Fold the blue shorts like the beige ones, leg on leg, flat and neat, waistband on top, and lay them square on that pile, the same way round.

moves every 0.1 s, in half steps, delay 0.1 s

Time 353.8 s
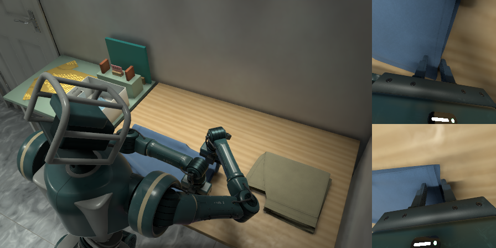C544 R509787479492600505588509453036e530743404 L490787440492600505588509454031e427731473

R493508501502500505495 L496510505501500503496
R495508502 Le497510496
R494506504500500504495 L496510503501500503495
R494506504
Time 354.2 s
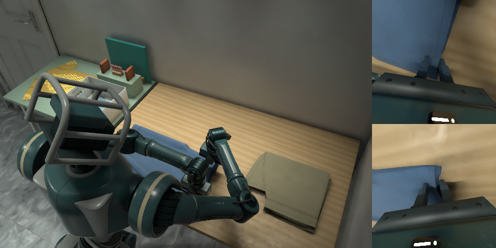C544 R508787480490599506588512453025e530743404 L489787441491599505588511454022e427731473

R496506503503500504496 L496510503499500502495e495514497
R494506504503500504500 L496510505e493518497
R494506504501500503495 L494510504501500503495
R492506503500500504500
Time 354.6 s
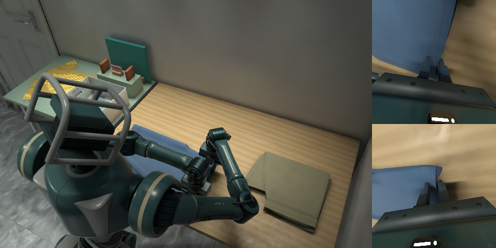C544 R507787480488599507587514453020e530744404 L489787441490599505588511454019e427733472

R495506502500500504494 L496510503500500500494
R496506503501500503500
R496506505501500503500
R496506503
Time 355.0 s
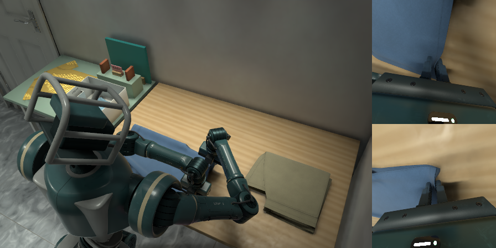C544 R506787481486599508587516454013e529744404 L489787441490599505588511454012e426733472

hold
hold
R499508502500500500494 L496512503499500502494
R499508502500500500494 L496512503499500502494
R500508500500500500495 L496512503502500501495
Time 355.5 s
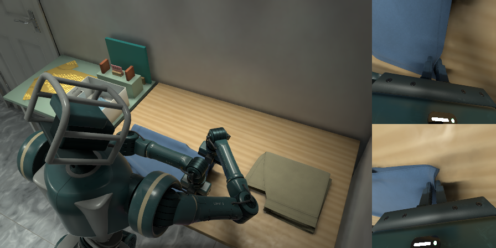C544 R506787481485598509587517454010e529744404 L489787441490599505588511453009e426733472

R500512500500502500495 L498514504
hold
R503512499498500499500 L498516504499498502500
hold
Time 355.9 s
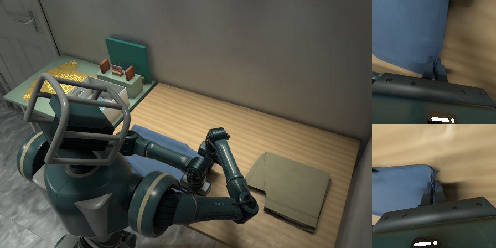C544 R505786481485598509587518454007e529744404 L488787441490599506588512454007e427733472

hold
R500504500 L496508503498500499500
R500498500 L496500505497500496500
R499492502497500496500 L495494506497500496500
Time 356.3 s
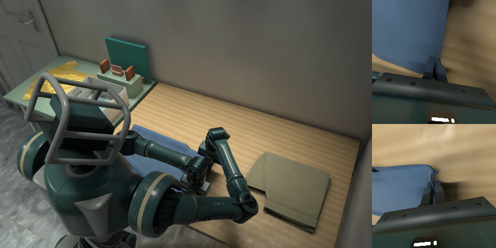C544 R505786481485598509587517454007e529744404 L488786441490599505588511454005e426733473

R496486505 L493488506497500496500
R488482507 L489482506
R482480509498500499500 L482480509
R479476512499500497500 L476476513501500498490e485488528
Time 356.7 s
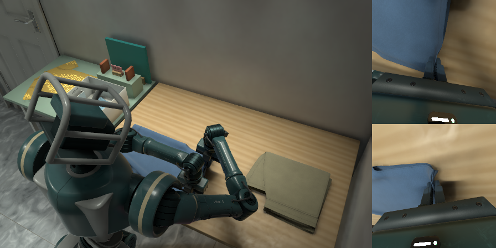C544 R504783482487599507587515454007e529743406 L486783442493600504588508454005e424733476

R476474513499500497500 L472472513e480476537
R472472513499500497500 L469470514498500499500e478476538
R471468515497500496500 L467468518e478474536
R467466518497500496500 L465466519498500499500e474468541
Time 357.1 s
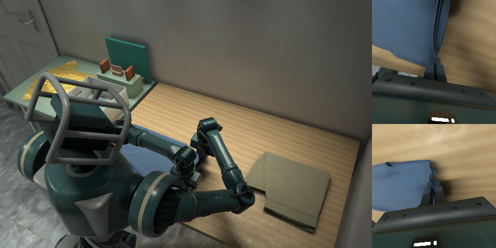C544 R498777485489599506588513454007e527742412 L480777445494600503588506454004e420729483

R466466520e489480537 L462464520e474468541
R465464519499500497500e496470538 L459462521e472460540
R463462518497500496500e496460542 L459460521498500499500e470460537
R462460520497500496500e496452542 L459458521e466470535
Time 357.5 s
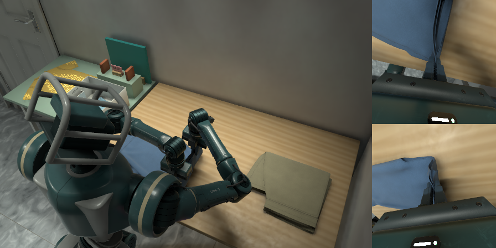C544 R492771489491599505588510453007e525738420 L473770449496600503588505454004e414721492

R462460520497500496500e496446542 L459458521498500499500e465464532
R463462518497500496500e494448541 L459460521e464454529
R463462518497500496500e488450539 L459460521498500499500e464462529
R463462518497500496500e485454537 L462460520
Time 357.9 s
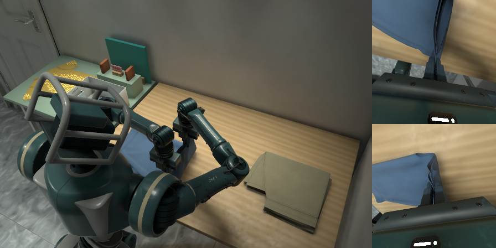C544 R483761493495600503588506453007e524727429 L463760454497600502588503453004e406713499

R465464519499498497500e484452534 L462462520498500499500
R466466517499498497500e483450532 L465466519e464470521
R468468516499500497500e482452529 L467466518e463456522
R471470515499500497500 L468468516498502499500e466462515
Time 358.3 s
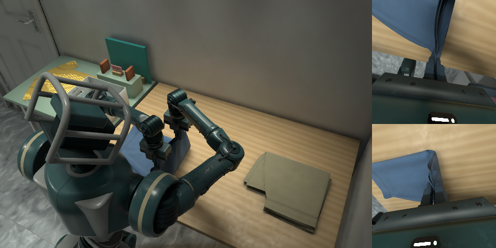C544 R475753497498600501588503453007e521716436 L456752459498600501589502453004e398707504

R476472513499500497500 L472472513
R477476511497500496500e480472519 L476476513
R480480510e487458514 L480478510500500500500
R489488506 L489488506
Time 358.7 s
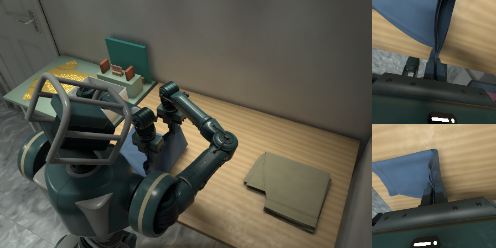C544 R471748500500600500588500453007e516710442 L450747461499600500588501453004e391701507

hold
hold
L500500500
hold
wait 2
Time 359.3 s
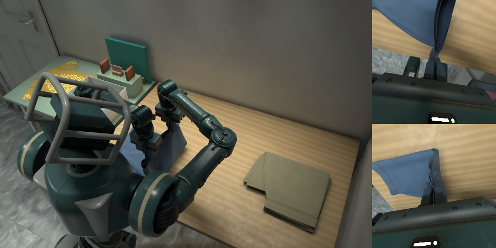C544 R469747500500600500588500453007e515706443 L449745462499600500588501453004e389700508

hold
R494506504 L494506504
R486514507 L486514507499500497500
R480518510 L480520510
R479520512 L477522511497500496500
R477522511 L474522512497500496500
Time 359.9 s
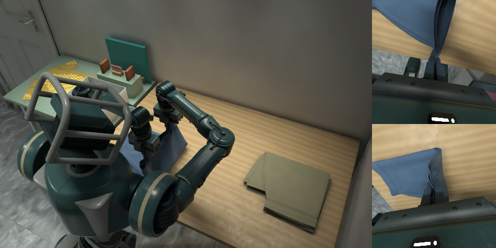C544 R467749502500600500588500453007e513707444 L446747463501600499588499453004e386702509

R475524510 L473524514497500496500
R474526512 L472528513497500496500
R471528515 L471530515497500496500
R471528515 L468530516498500495500
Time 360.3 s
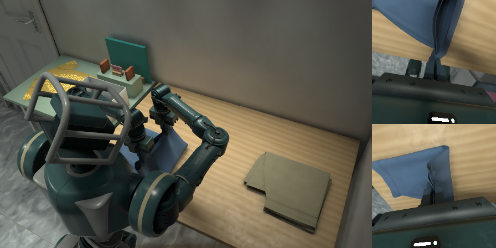C544 R463754504500600500588500453007e509709447 L441752466503600497588496453004e376707510

R471528515 L468530516
R468530516 L466530515497500496500
R468532516 L466532517497500496500
R468532516 L466534517498498495500
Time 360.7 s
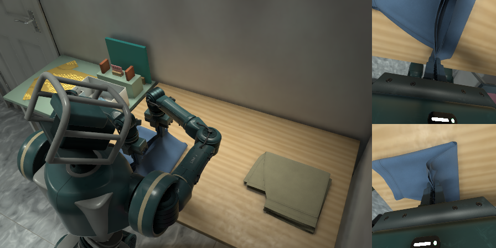C544 R456761508500600500588500453007e502712450 L434760470506600496588492453004e365711510

R468530516 L466532517498498495500
R468530516 L466532517498500495500
R468530516 L467532518497500496500
R468532516 L467532518495500496500
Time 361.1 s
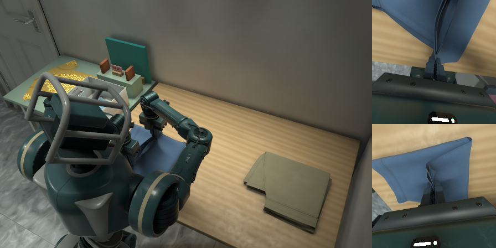C544 R449767511500600500588500453007e495715453 L426767474510599495588488454004e351715508

R468530516 L468530516496500494500
R471528515 L468530516498500495500
R471528515 L471530515497500496500
R472526513 L473528514497500496500
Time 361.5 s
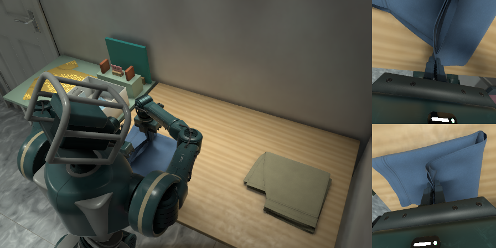C544 R442774515500600500588500453007e486717455 L419774478514599492587484454004e339717504

R474524512 L473526514500500496500
R477522511 L476522513500500496500
R480522510 L477520511497500496500
R482520509 L480520510
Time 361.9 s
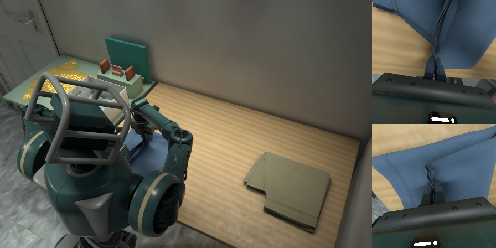C544 R437779518500600500588500453007e478719456 L413780481516598491587481454004e330717500

R483516508 L482516509499500497500
R489508504 L490508506
hold
hold
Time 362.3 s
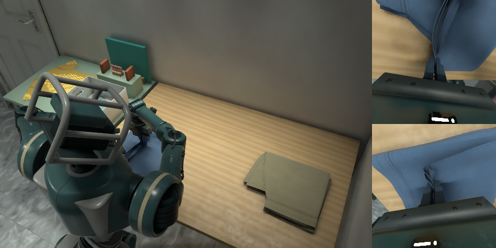C544 R434783519500600500588500453007e473720456 L410783483518598490586480454004e325717497

hold
hold
R496500503501500503503 L497500501500500500510
R496500505500500504513 L495500502501500503516
R494500504502500505500 L494500504
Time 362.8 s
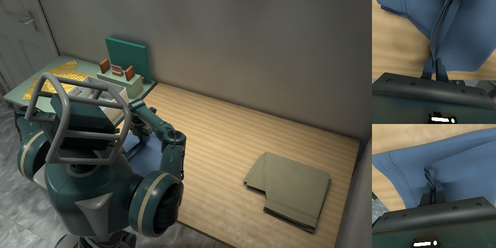C544 R433782520499600501588501453014e473720456 L409783483518598490586480454015e325717497

R495500502504502506512 L494500504501500503511
R496498503502502505500 L494498504
R496498503502500505511 L494498504501500503511
R494498504502500505500 L494498504501500503500
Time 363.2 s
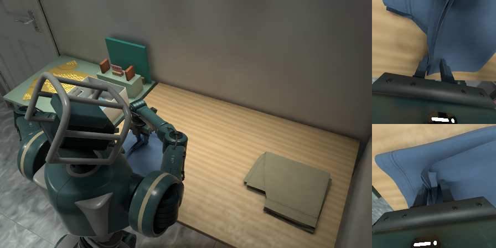C544 R432782520495600502588505453035e474721456 L408783484516598491587482454035e325717497

R496500503502500505511 L494500504501500503511
R495500502503500504500 L494500504501500503500
R495498502505500504505 L494498504503500504505
R496490503506500505500 L492490503505500504500
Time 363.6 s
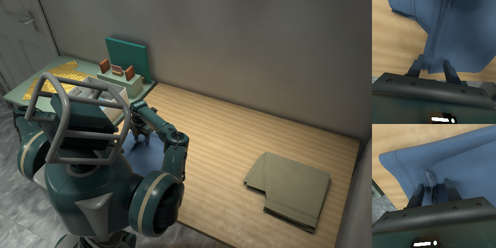C544 R431782521492600504588509453054e475721455 L407782485514599492587484454054e324716497

R496482503507500508503 L491482505507500503503
R494478504508500506500 L490480506509500504500
R494476504508500506504 L489480504508500506503
R494476504508500506500 L489480504506500505500
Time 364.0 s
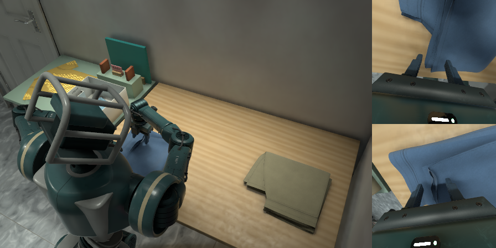C544 R430779521488599509587515454056e479721455 L405779485511599496588488453057e324715497

R498476504508500506500 L494476504507500503500
R509470500509502500500 L507470499512500503500
R519462498509502495500 L520464494514500504500
R525460499508500493500 L527460490514500504500e552486531
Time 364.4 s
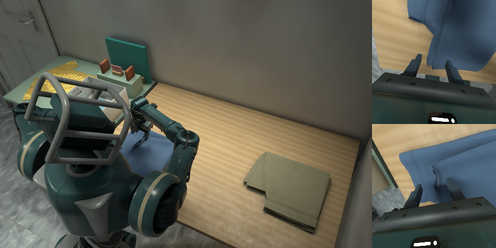C544 R430772522486598517587520454060e485719454 L405773486508600504588495453060e325713498

R525458499506500492500 L529458489514498504500e557482534
R525458499508502493500 L527458489514500504500e559488530
R523460498508502493500 L527462490514500504500
R514476498 L516476494
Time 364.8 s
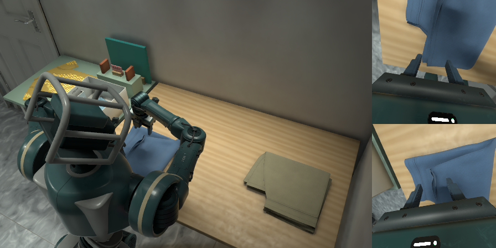C544 R436763521492597523587518455060e490714454 L411764483505599514588502453060e337711504

L505492498
hold
R500502500
hold
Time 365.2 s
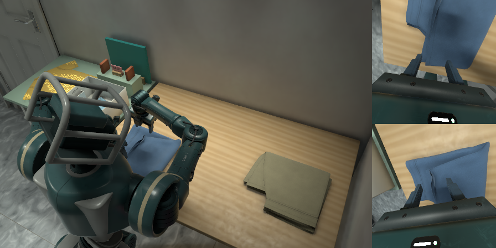C544 R437761521493597523587517455060e492713454 L412762483505598517588504453060e342710506

hold
R502512501497500501488 L500500500
R502526501495500502476
R502532501494498504500
R504530502494498504472
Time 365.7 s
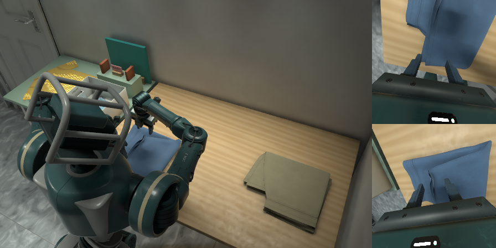C544 R437764521492597521587517454052e492714454 L412762483504599517588504453060e342710506

R504530500494500504500
R503530499494500504478
R504530502494500504500
R504532502494500504484
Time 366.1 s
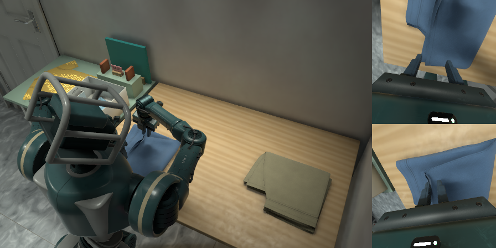C544 R438772521489598516587517454012e491718453 L412762483504599517588504453060e342710506

R504530500494498504500
R503530499495498502500
R500528500497500501500
R497526501497500501500
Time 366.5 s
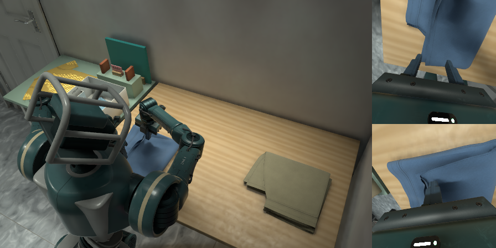C544 R439778521487598512587517454000e489721453 L412762483504599517588504453060e342710506

R493518506
R485508508496500498500
R480502510496500498500
R480502510496500498500
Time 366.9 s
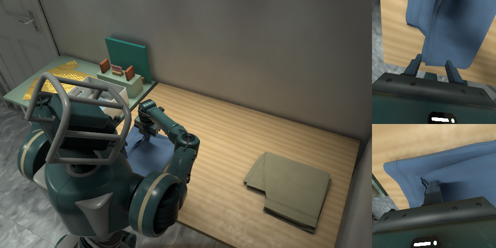C544 R437781523487599509587516454000e485722454 L412762483504599517588504453060e342710506

R480504510496500498500
R480504510496500498500
R483506508497500496500
R489508504497500496500
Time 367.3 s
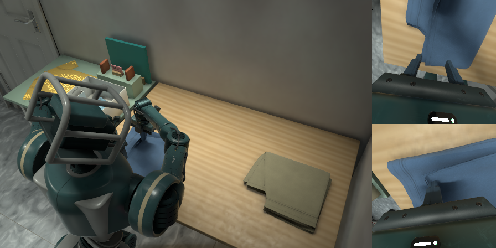C544 R432782525488599507587514453000e476721455 L412762483504599517588504453060e342710506

R491512505497500496500
R491512505497500496500
R492508503
R495502502e494492499
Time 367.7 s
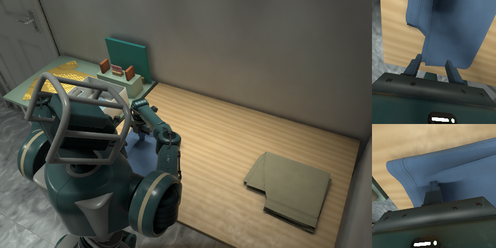C544 R431784526491599505588510453000e468720456 L412762483504599517588504453060e342710506

R497500501e499492502
hold
R500490500
R499480502
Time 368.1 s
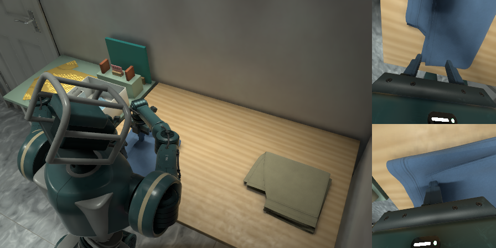C544 R430784526491599505588510453000e467719456 L412762483504599516588504453060e342710506

R499478502
R500476500500500500510
R503468499504500500500
R503458499509500500517
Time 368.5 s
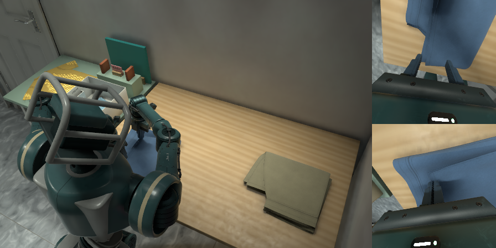C544 R430779526491599505588511453008e468717457 L412762483505599517588504453060e342710506

R504454500511500501500
R503456499509500500500
R503474499
R500492500503500499500
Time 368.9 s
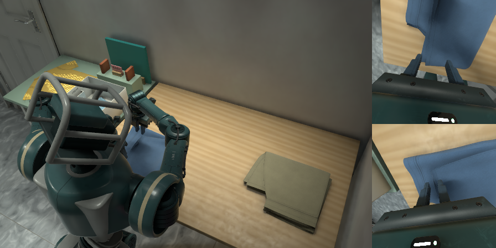C544 R430770526491599512588514454020e477713457 L412762483505599517588504453060e342710506

R500500500
hold
R503500499500500500504 L503500499
R516496494 L515502496503500499500
